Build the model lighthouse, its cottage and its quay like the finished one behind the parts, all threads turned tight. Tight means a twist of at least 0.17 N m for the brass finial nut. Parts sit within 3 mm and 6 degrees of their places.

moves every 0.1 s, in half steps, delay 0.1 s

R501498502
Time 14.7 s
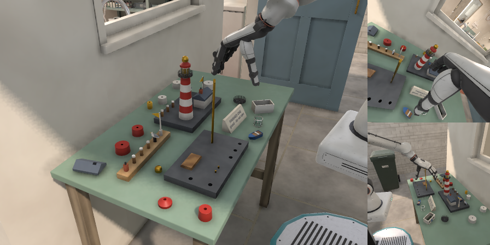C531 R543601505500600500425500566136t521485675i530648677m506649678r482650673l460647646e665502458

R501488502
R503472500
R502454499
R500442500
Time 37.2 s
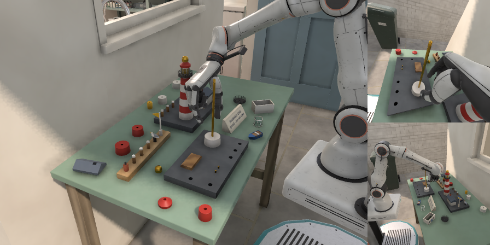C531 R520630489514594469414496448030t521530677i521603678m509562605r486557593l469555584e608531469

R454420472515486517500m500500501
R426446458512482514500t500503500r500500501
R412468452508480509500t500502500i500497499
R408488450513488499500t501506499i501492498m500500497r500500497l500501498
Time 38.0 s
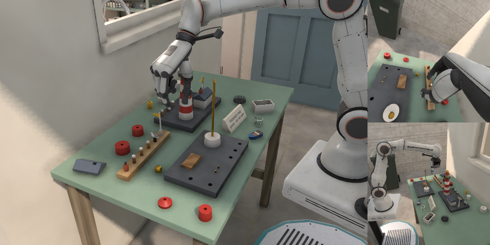C531 R491612475510599494422504438023t522535676i522596677m509562604r486557593l470556584e601532463

R459506475524526497500t499498501i499504501m500500502r500500502l500500502
R460508476523528501500m500500503r500500503l500500503
R460510476522528504500r500500503
R463512476521528508500t500498500m500500502l501500501
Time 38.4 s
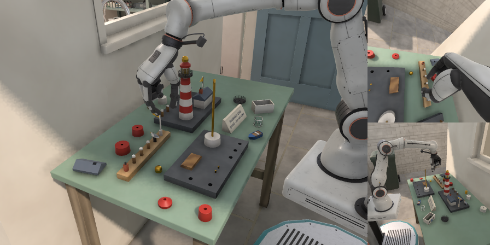C531 R482613470516598509412518456021t521537677i522596678m509561604r486557593l469556584e598533458

R465516478519528510500
R466518479516526512500
R466522479513524515500
R470524481510524515500
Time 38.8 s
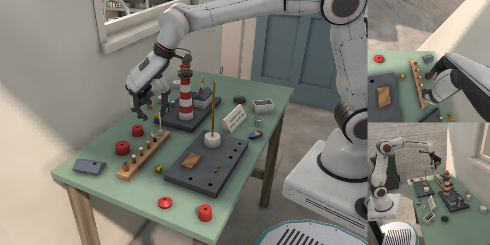C531 R473616466514597519404518478024t521535677i521598678m509561605r486557593l470556584e596533454

R473528481509524516500
R474532483507520517500
R475534484504518520500
R477536486502516520500
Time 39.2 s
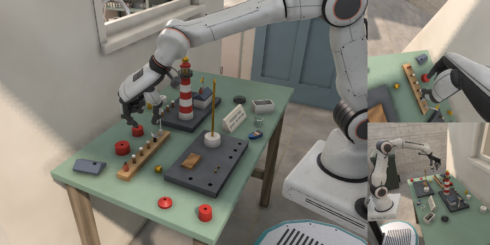C531 R466622462507597523400508496024t521535677i521598678m509561605r486557593l470556584e595533451

R475544484499516517500
R471558483496512514500
R470568484496508511500
R479566489498504504500
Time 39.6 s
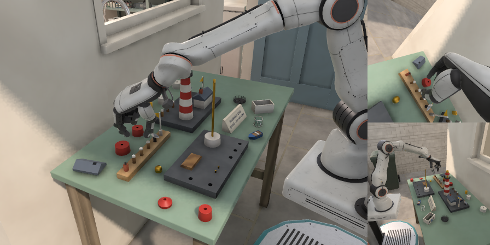C531 R459631459498597522400496507024t521535677i521598678m509561605r486557593l470556584e591535449

R490552495
R499528498500500500500
hold
hold
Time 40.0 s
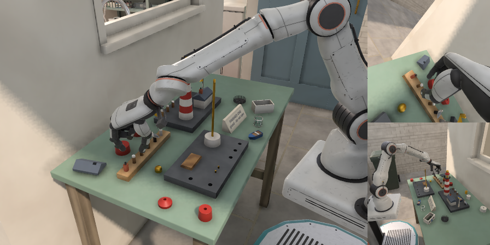C531 R455643457497598522401495509024t521535677i521598678m509561605r486557593l470556584e585538448

hold
hold
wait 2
R501512502499500498500
R501526502
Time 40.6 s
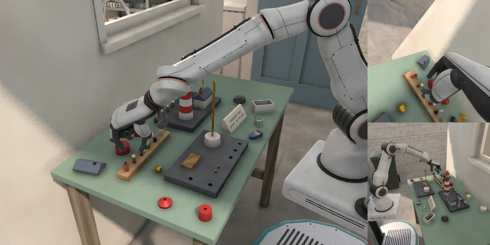C531 R455643457497598521401495509024t521535677i521598678m509561605r486557593l470556584e585538448

R501534502
R503532500498500501500
R503522500
R504510502
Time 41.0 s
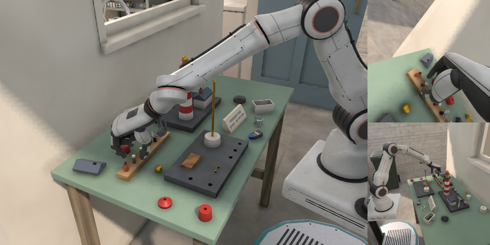C531 R455650457498598520401496509024t521535677i521598678m509561605r486557593l470556584e582540448

R503502500
hold
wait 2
Rt500505500i500494500
hold
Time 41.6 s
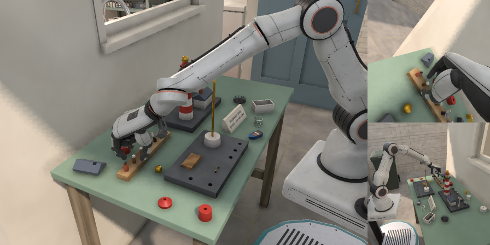C531 R455651457497598520401495509024t521535677i521598678m509561605r486557593l470556584e582540448

Rt500505500i500494500
Rt500504500i500494500
Rt500504500i500494500
Rt500504500i501494500
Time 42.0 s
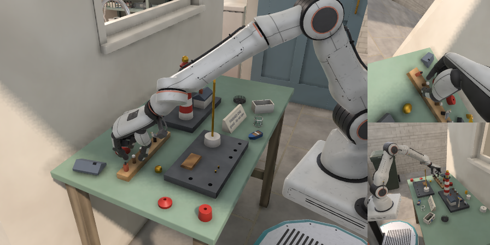C531 R455651457497598520401495509015t522540677i522591678m509561605r486557593l470556584e582540448

Rt500504500i501494500
Rt500504500i501494500
Rt500504500i501494500
Rt500504500i501494500
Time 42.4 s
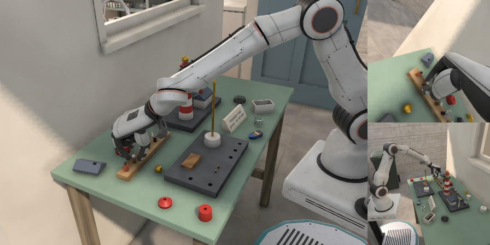C531 R455651457497598520401495509006t522545677i523583679m509561605r486557593l470556584e582540448

Rt499504500i500494500
Rt499504500i500494500
Rt500503499i500496498
Rt501506498i501492497m500500497r500500497l500500498
